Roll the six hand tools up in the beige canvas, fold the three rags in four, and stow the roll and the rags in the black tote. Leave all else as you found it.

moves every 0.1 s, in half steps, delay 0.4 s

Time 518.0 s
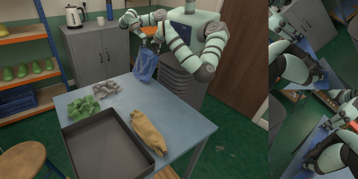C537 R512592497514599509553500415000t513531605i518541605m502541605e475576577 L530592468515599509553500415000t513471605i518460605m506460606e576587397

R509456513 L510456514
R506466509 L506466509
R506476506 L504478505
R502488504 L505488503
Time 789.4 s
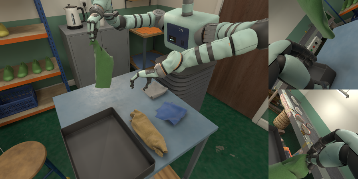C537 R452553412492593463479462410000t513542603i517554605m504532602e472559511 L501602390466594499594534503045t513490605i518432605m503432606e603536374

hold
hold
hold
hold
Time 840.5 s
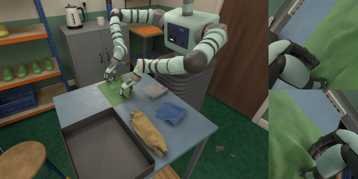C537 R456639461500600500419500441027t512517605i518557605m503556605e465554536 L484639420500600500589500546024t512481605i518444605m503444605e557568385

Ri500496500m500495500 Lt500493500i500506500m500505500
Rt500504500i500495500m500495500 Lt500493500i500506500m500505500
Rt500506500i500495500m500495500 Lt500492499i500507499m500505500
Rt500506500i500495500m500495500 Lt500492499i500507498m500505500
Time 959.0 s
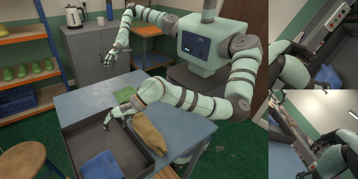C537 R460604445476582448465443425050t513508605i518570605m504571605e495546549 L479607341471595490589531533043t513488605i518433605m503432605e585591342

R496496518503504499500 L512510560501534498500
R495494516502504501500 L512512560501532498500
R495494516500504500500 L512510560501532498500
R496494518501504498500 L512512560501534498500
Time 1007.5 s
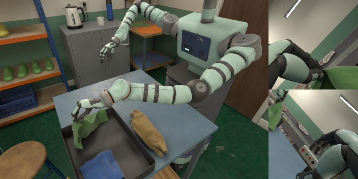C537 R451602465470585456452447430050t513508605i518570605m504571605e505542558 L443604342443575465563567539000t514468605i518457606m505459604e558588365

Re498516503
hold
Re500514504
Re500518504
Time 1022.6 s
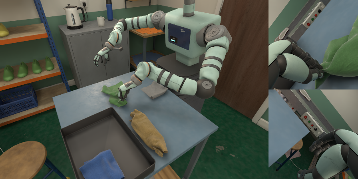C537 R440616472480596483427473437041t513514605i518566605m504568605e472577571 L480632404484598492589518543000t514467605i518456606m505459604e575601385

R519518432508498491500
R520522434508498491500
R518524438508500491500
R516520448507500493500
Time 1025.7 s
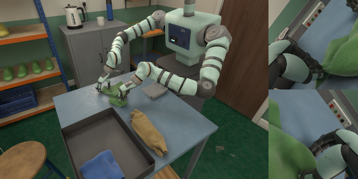C537 R449639435500600500422500437042t512512604i518566605m504566605e474589524 L481632403484598492589518543000t514467605i518456606m505459604e576601385

Rt501505500i500493500m500495500
Rt501504500m500495500
Rt501504500i500494500m500495500
Rt501505500i500492499m500495500
Rt500505500i500492499m500495500
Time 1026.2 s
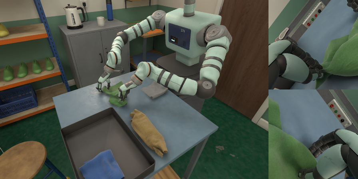C537 R449639435500600500422500437035t512515604i518563606m504562605e474589524 L481632403484598492589518543000t514467605i518456606m505459604e576601385

Rt500505500i500493500m500495500
Rt500506500i500495500m500494500
Rt501506500i500495500m500494500
Rt501507500i500494500m500494500
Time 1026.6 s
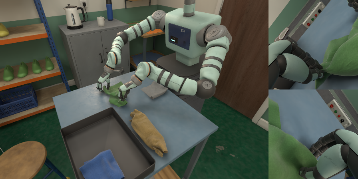C537 R449639435500600500422500437026t512518605i518556606m504556605e474589524 L480632403484598492589518543000t514467605i518456606m505459604e576601385

Rt501507500i500494500m500494500
Rt501508499i500494499m500494499
Rt500508499i500493498m500494499
Rt500507500m500495500
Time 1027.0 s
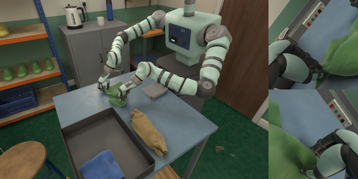C537 R449639435500600501422500437014t512522605i518548606m504549606e474589524 L481632403484598492589518543000t514467605i518456606m505459604e576601385

Rt501506498i499497499m500499499
Rt502519494i498489496m500494497
Rt503528488i497483491m501490494
Rt504530486i497481490m501489494
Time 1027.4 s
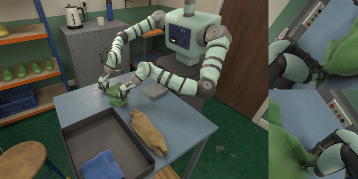C537 R449639435500600501422500437002t512527605i518541605m504542605e474589524 L481632404484598492589518543000t514467605i518456606m505459604e575601385

Ri497482490m502490495
hold
hold
Rt504529486
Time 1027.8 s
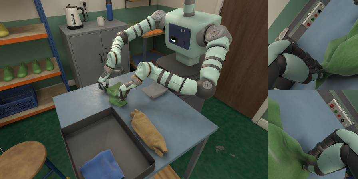C537 R449639435500600500422500437000t512530605i518540605m502540605e474589524 L481632403484598492589518543000t514467605i518456606m505459604e575601385

hold
Rm502490494
hold
hold
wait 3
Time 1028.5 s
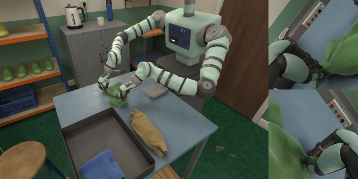C537 R449639435500600500422500437000t512530605i518539605m503540606e474589524 L481632403484598492589518543000t514467605i518456606m505459604e576601385

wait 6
R501500503
hold
hold
R502498501
hold
hold
hold
R501490503
R499482502
R499472502
R499464502
R499462502
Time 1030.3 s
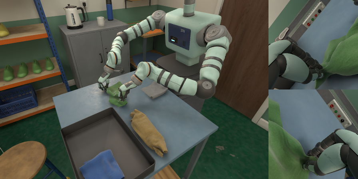C537 R449639435500600500422500437000t512530605i518539605m504540606e474589524 L480632403484598492589518543000t514467605i518456606m505459604e576601385

R500464500
R498466499
R497466501
R499470502
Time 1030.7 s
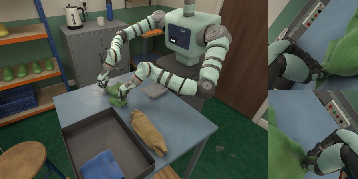C537 R448634435500600500422500437000t512530605i518539605m504540606e473587524 L480632403484598492589518543000t514467605i518456606m505459604e576601385

R499476502
hold
hold
hold
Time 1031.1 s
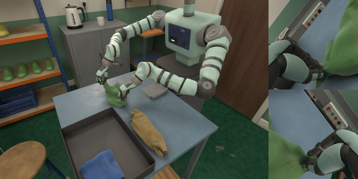C537 R448626435500600500422500437000t512530605i518539605m504540606e471583524 L480632403484598492589518543000t514467605i518456606m505459604e576601385

hold
hold
R507488504499500502500 L503492502
R509478508 L507484504
R514466511496500502500 L509478508
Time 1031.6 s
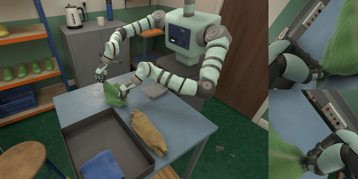C537 R447624435500600500422500437000t512530605i518539605m504540606e471582524 L480632403484598492589518543000t514467605i518456606m505459604e576601385

R518458513495500504500 L509472508499500502500
R522448518496500507500e489476517 L511466509
R525442520496500507500 L513462513499500502500
R526440519494500506500 L513460513499500502500
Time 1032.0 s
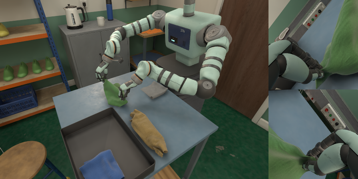C537 R449622435499600500422499437000t512530605i518539605m504540606e471581525 L481630404484598492589518543000t514467605i518456606m505459604e576600384

R526438519494500506500 L513458513499500502500
R525440520497500505500 L516460512499500502500
R527440521497500505500 L518460513499500502500
R530440524496500507500 L519460514
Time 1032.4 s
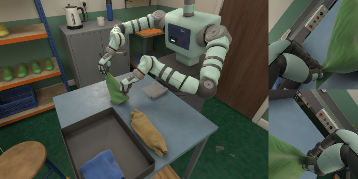C537 R454609439493600495423491437000t512530605i518539605m504540606e468575531 L484622406483598492588519543000t514467605i518456606m505459604e576598383

R532444525494500506500 L520462517e495482492
R535446524495500504500 L522462518
R534446526497500505500 L523462519
R535446527497500505500 L526462519
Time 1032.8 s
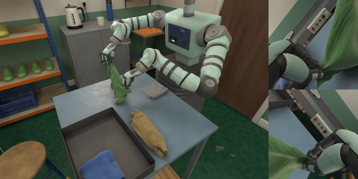C537 R459598443489599492423486438000t512530605i518539605m504540606e467571534 L487615409481598491588521543000t514467605i518456606m505459604e575597382

R536448525497500505500 L524462518
R531454522497500505500 L521468515
R526460519496500502500 L518474513
R518470513497500501500 L514480511
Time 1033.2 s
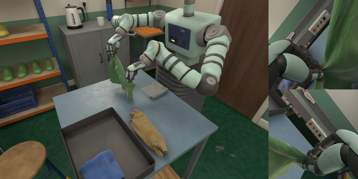C537 R466586448485598488424480438000t512530605i518539605m504540606e466564537 L491607413481598491588521543000t514467605i518456606m505459604e575593381

R513480510499500502500 L509486508
R507488507 L505492503
hold
hold
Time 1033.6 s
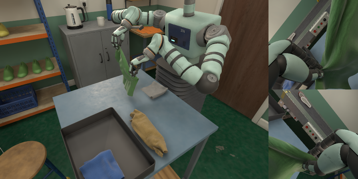C537 R472577453482597485424476439000t512530605i518539605m504540606e466556539 L495600416481598491588521543000t514467605i518456606m505459604e573589380

hold
hold
hold
hold
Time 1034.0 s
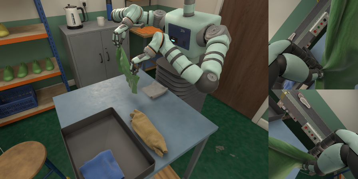C537 R473576453481597485425476439000t512530605i518539605m504540605e466554540 L496599416481598491588521543000t514467605i518457606m505459604e573588380

L502498501
hold
hold
hold
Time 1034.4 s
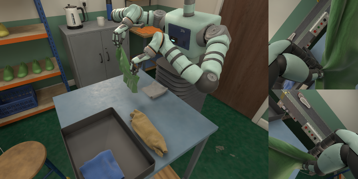C537 R473576453481597485425476439000t512530605i518539605m504540605e466554540 L496599416481598491588521543000t514467605i518457606m505459604e573588380

hold
hold
hold
hold
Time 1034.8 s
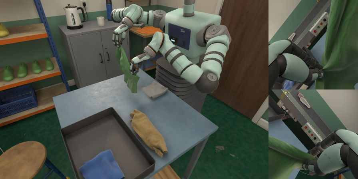C537 R473576453481597485425476439000t512530605i518539605m504540605e466554540 L496599416481598491588521543000t514467605i518457606m505459604e573588380

hold
hold
hold
hold
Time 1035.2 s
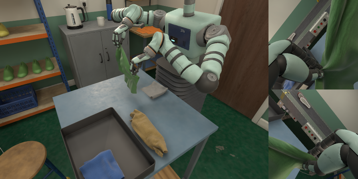C537 R473576453481597485425476439000t512530605i518539605m504540605e466554540 L496599416481598491588520543000t514467605i518457606m505459604e573588380

hold
hold
hold
hold
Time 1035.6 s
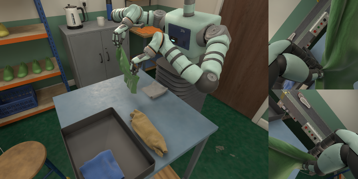C537 R473576453481597485425476439000t512530605i518539605m504540605e466554540 L496599416482598491588520543000t514467605i518457606m505459604e573588380

hold
hold
hold
hold
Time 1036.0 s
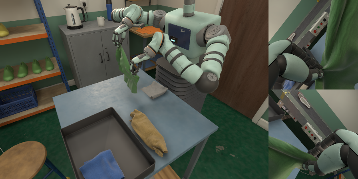C537 R473576453481597485425476439000t512530605i518539605m504540605e466554540 L496599416481598491588520543000t514467605i518457606m505459604e573588380

hold
hold
hold
R507502504501500498500 L507504504
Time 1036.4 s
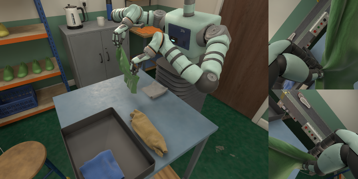C537 R473576453481597485425476439000t512530605i518539605m504540605e466554540 L496599416481598491588520543000t514467605i518457606m505459604e573588380

R511510509503500495500 L510510506501500498500
R514518511504500493500 L512516507502500497500
R514526511506500494500 L510522506500500496500
R501532503506500494500 L500526500
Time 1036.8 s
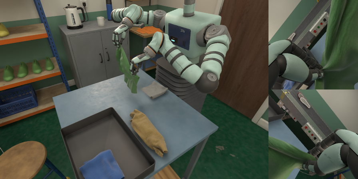C537 R473576453481597485425476439000t512530605i518539605m504540605e466554540 L496599416481598491588520543000t514467605i518457606m505459604e573588380

R485534493504500493500 L487530490501500498500
R475538487503500495500 L477534483
R469538481502500497500 L471534482
R468538480502500497500 L468534480
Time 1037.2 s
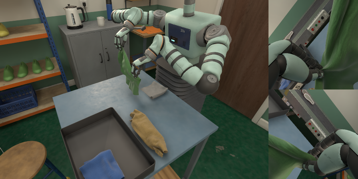C537 R475583455486598489423482438000t512530605i518539605m504540606e466557540 L498605417484598492588518543000t514467605i518457606m505459604e574591380

R468538480502500497500 L469534481
R468540480 L469534481
R468538480501498498500 L471534479
R465540481502498497500 L469534478
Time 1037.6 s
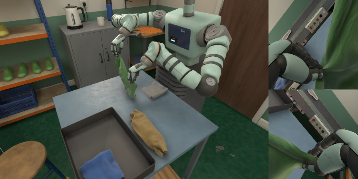C537 R469591452489599491423486438000t512530605i518540605m504540606e466562539 L492612414485599493589517543000t514467605i518457606m505459604e575594381

R465540481502500497500 L468534480
R466540479502500497500 L469532481
R468538480 L473530483
R469536481501500498500 L480524487
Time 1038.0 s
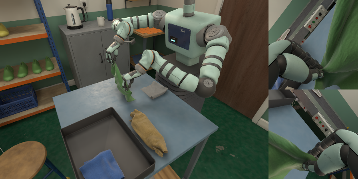C537 R462600447492599493423489437000t512530605i518540605m504540606e466569537 L485620409485599493589517543000t514467605i518457606m505459604e575597383

R471534482501500498500 L486516492
R471532482501500498500 L492508495
R471532482 L497502498
R470532484503500499500 L498500499
